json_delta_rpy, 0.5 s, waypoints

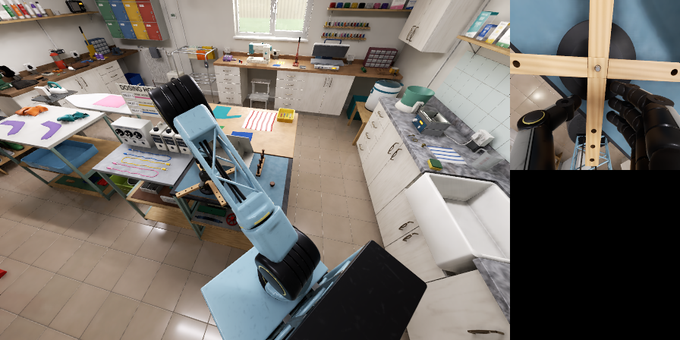R 705 -38 73, 4 -2 -100, -7 -100 2, 47, tips 0 -36 175, 30 34 178, 0 34 178, -30 34 178. Base. Camera 4 155 947, 54 -41 -73, -61 -79 0

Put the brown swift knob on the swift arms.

{"arm": {"position": {"x": -0.4, "y": -0.9, "z": 40.8}, "thumb": {"thumb_x": 0.0, "thumb_y": -1.0, "thumb_z": -0.1}, "index": {"index_x": 0.0, "index_y": 0.2, "index_z": -0.1}, "middle": {"middle_x": 0.0, "middle_y": 0.2, "middle_z": -0.1}, "ring": {"ring_x": 0.0, "ring_y": 0.2, "ring_z": -0.1}}}
